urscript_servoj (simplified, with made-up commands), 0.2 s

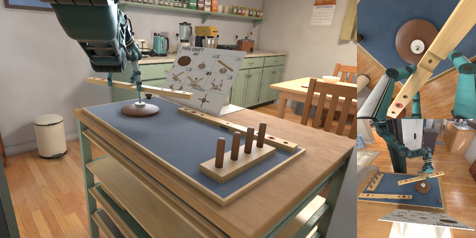R joints -76 59 58 -22 -82 -150, 274 595 132, 2 2 -100, -75 -66 -3, 93, tips 0 -8 153, 67 39 153, -67 39 152. Torso joints 620. Base. Camera 68 -366 332, 38 86 -34, 92 -39 4
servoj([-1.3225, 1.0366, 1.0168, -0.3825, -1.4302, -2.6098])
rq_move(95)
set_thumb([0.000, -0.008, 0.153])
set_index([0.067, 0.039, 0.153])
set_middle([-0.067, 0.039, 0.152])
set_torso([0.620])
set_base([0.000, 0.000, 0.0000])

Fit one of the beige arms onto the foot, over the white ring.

servoj([-1.3232, 1.0494, 1.0202, -0.3830, -1.4468, -2.6163])
rq_move(120)
set_thumb([0.000, 0.008, 0.144])
set_index([0.055, 0.032, 0.156])
set_middle([-0.053, 0.031, 0.155])
set_torso([0.594])
set_base([0.000, 0.000, 0.0002])
